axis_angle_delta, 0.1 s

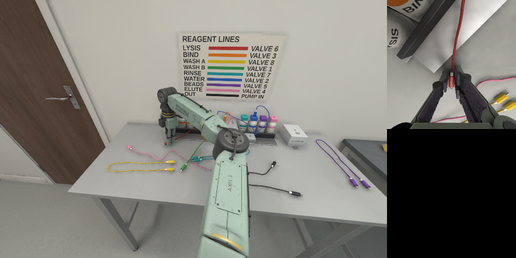R 822 196 871, -5 5 -100, -71 -70 0, 13. Base. Head 6 36. Camera 243 9 1367, 81 8 -58, 10 -100 0

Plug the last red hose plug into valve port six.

position: -0.1 0.0 0.6; gripper: 0.0
base: 0.0 0.0 0.0
head: 0.0 0.1
